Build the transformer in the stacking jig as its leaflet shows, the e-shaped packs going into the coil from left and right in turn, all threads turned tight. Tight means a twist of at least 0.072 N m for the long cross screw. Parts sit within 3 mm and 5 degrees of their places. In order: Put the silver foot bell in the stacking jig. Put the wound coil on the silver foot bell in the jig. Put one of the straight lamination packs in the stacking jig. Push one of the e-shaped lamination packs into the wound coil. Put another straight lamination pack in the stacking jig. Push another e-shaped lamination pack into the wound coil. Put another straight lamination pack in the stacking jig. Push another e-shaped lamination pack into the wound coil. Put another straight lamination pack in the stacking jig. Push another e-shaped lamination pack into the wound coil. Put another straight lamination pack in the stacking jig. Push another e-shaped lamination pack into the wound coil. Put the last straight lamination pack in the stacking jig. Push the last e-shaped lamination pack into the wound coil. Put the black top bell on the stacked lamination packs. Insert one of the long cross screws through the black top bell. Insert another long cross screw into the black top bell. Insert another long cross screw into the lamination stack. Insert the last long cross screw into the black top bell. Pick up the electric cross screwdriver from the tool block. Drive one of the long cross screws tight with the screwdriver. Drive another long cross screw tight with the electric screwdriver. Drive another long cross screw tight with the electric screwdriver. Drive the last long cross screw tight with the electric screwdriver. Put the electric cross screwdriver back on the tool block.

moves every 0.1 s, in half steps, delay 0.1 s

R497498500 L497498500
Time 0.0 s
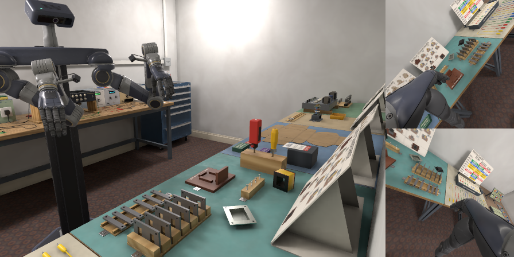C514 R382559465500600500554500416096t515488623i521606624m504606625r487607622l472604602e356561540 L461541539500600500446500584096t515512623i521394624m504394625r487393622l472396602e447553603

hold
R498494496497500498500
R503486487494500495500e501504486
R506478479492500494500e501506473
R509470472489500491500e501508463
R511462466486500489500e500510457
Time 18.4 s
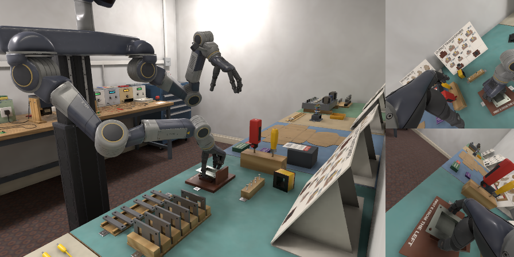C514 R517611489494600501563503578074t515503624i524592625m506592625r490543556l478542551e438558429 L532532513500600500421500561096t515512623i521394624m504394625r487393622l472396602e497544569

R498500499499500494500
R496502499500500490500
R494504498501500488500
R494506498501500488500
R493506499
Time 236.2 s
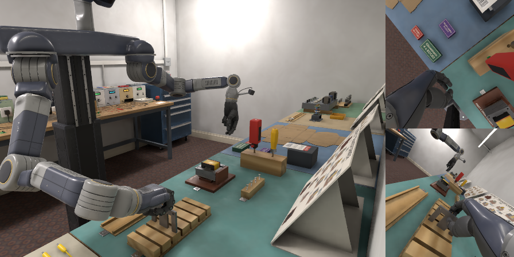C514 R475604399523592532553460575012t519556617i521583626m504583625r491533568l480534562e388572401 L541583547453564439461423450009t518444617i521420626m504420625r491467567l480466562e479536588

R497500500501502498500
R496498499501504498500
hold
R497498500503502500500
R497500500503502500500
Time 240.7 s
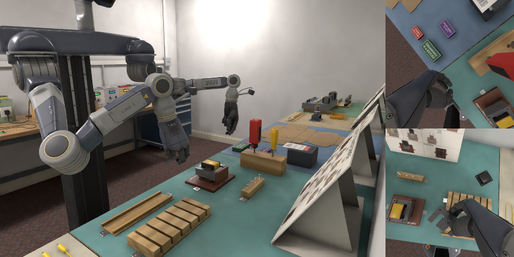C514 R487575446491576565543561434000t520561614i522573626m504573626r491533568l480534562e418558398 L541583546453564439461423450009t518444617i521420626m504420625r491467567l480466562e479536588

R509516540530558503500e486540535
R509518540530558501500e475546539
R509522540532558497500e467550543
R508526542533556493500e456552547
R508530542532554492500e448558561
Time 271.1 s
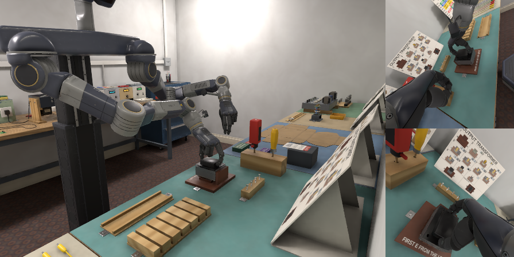C514 R517601488500600499579499438064t515506625i524585625m507585625r490543556l478542551e447545443 L538582542500600500488500599000t521434610i521420626m505421630r491467567l480466562e466549588

hold
hold
Lt500502501i500499500m500499500
Lt498516510i500493501m500495500
Lt495543517i501485501m501486499r500498500l501499500
Lt495560513i502479499m501479497r500497499l500497499
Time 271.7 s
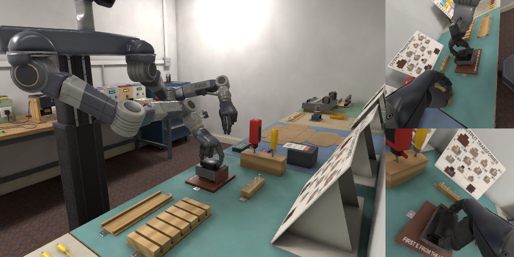C514 R517601488500600499579499438064t515506625i524585625m507585625r490543556l478542551e447545443 L538582542500600500488500599012t520443617i521415626m505418630r491467567l480466562e466549588

Lt496560502i502486498m501479496r499494499l499496497
Li502491498l499497498
Lt499519496r500497499l500499500
Lr500499500l500499500
Lr500499500l500499500
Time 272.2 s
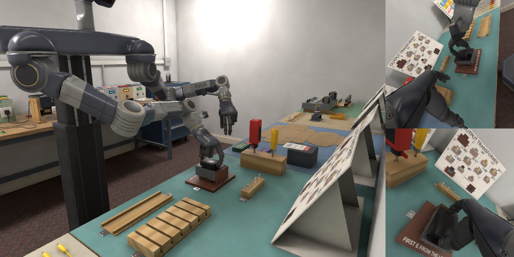C514 R517601488500600499579499438064t515506625i524585625m507585625r490543556l478542551e447545443 L538582542500600500488500599096t515511623i524394624m506394626r490460566l479462560e466549588

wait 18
Rt500523498m500489499
hold
hold
Rt500515499i499492500m500493499 Lt500489502i500506501m500505500
Rt500503500i500498500m500498500 Lt500483502i500512501m500511500
R496500499t500499500i500501500m500501500 Lt500484501i500513500m500511500
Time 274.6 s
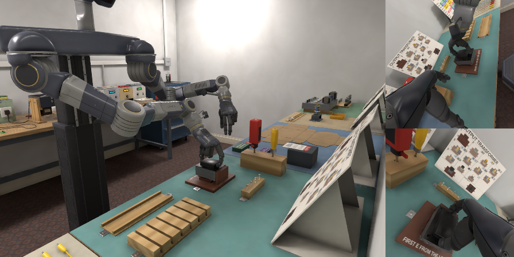C514 R517601488500600499579499438064t515506624i524585625m507585626r490543556l478542551e447545443 L538582542500600500488500599096t515510623i524397625m506395626r490460566l479461560e466549588

Rt500498500i500502500m500502500 Lt500489500i500511500m500511500
Rt500497500i500503500m500503500 Lt500489500i500511500m500512500
Rt500495500i500506500m500506500r500500501l500499501 Lt500486500i500512500m500512500
Rt500491500i500511500m500511500r500499504l501498503 Lt500487500i500511500m500512500
R498498499t500494500r500497505l501498506 Lt500490500i500512500m500512500
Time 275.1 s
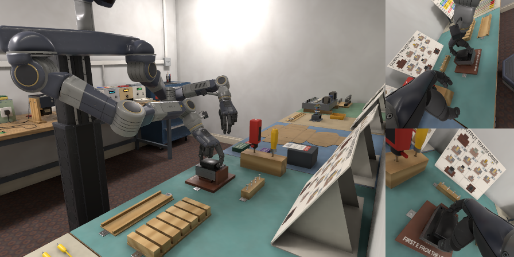C514 R517602488500600499579499438073t515502624i524590625m507590626r490543556l478542551e447546443 L538582542500600500488500599055t515486625i524417626m506415626r490460566l479461560e466549588

Rr500498506l500499503 Lt500491500i500512500m500512500
Rr500500504l501498503 Lt500496500i500505500m500509500
Rm499500500r500501504l501499503 Lt501498499i500502499m500502499r500500499l500500499
Rr500500502l501499503 Lt500497500i500504500m500504500r499500500l500499500
Rr500500502 Lt500498500i500502500m500502500r500500499
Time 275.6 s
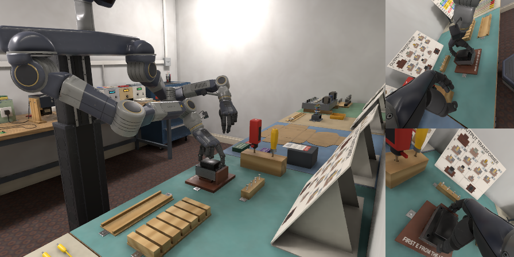C514 R517602488500600499579499438088t515495624i524599625m507599626r490541564l479539557e447545443 L538582542500600500488500599029t515475625i524431625m506431625r490460566l479461559e466549588

Rl500500501 Lt500501500i499500500m500501500r500500501l500500501
Rr500500501 Lt500498500i500501500m500501500
Lt500497500i500502500m500502500r500500499l501500499
Lt500499500i500499500m501500500r500500499l501500500
Li500501500m500501500r500500501
Lt500501500m500501500r500500501
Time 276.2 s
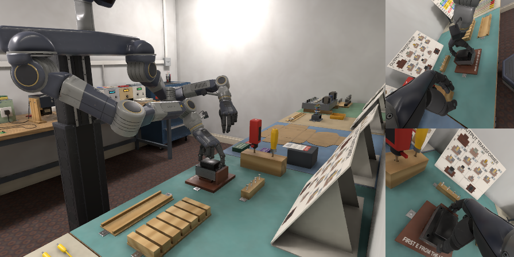C514 R517602488500600499579499438088t515495624i524599625m506599626r490541566l479539559e447545443 L538582542500600500488500599023t515472624i524434625m506433625r490460566l479461560e466549588

hold
R497492500
R496470499e508484496
R493452492503508500500 L498500493
R483454477514526501500 L502508471500498500500
R471468462526542502500 L506516444500494500500
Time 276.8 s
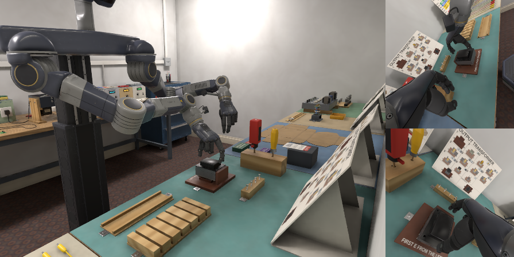C514 R516595487500600501576501435088t515495624i524599625m506599626r490541566l479539559e448543441 L538583541500600500488500599022t515472624i524435625m506434625r490460566l479461560e466549587

R466484453530552503500 L512524416500482500500e520520480
R464496452532554505500 L519528398500468500500e521524476
R463500453532554505500 L526528391500454500500
R462500455530554503500e469532461 L529526391501444498500
R462502455530554503500e467534461 L533526392500442497500
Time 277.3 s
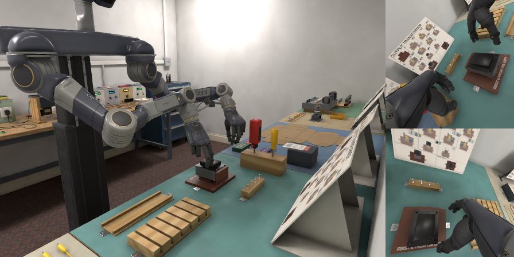C514 R507592476504596529536526410088t515495624i524599625m506599626r490541566l479539559e444550430 L544590516499600500461499592022t515472624i524435625m506434625r490460566l479461560e472554581

R460502454532554505500e460540467 L538524393500446497500
R461502452532554505500e455542470 L542526394498452499500
R462502455530552503500 L547530397498460499500
R460502457530552503500 L551532405500472497500
R462502458532552502500 L550528420500482497500
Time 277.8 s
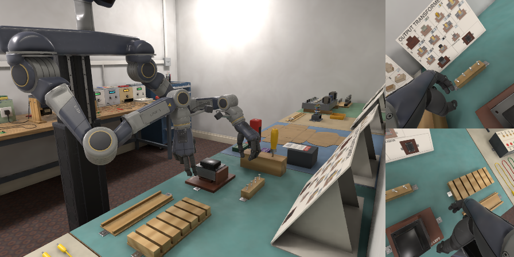C514 R498592465522584550489553416088t515495624i524599625m506599626r490541566l479539559e432561421 L555598488499600500426499567022t515472624i524435625m506434625r490460566l479461560e486559567

R462502461530550503500 L540520442500490497500
R466502466528546504500 L526512467
R474500475520534503500 L512506484
R482500484512522501500 L505502494
R491500493504510501500 L500500500500498500500
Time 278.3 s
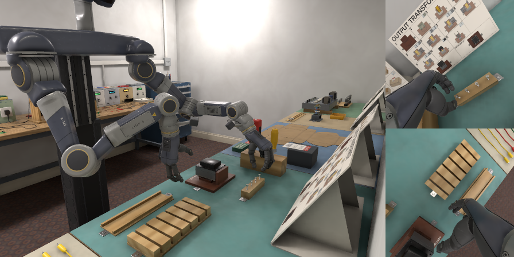C514 R491592455543571556457570443088t515495624i524599625m506599626r490541566l479539559e417572420 L564603476500600500422500562022t515472624i524435625m506434625r490460566l479461560e495559554

L499498502
hold
hold
L495512496
L496528495501500498500
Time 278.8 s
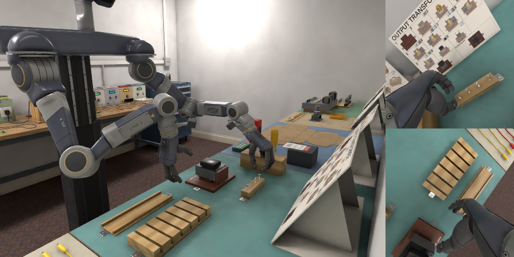C514 R491592455543571555456570444088t515495624i524599625m506599626r490541566l479539559e416573420 L564603476500600500421500562022t515472624i524435625m506434625r490460566l479461560e495559554

L495532496e496506495
L497526498
L497514500
hold
hold
